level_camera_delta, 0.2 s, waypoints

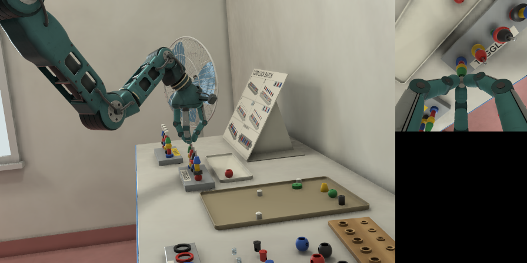R -48 271 1378, -3 100 2, -92 -2 -38, 6, tips 0 -11 151, 11 6 151, -9 5 151. Base. Camera 1163, -2 18 98, 100 9 0

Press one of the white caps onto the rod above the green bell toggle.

R500498500500500500504t500498500i502502501m498502501 B501500500
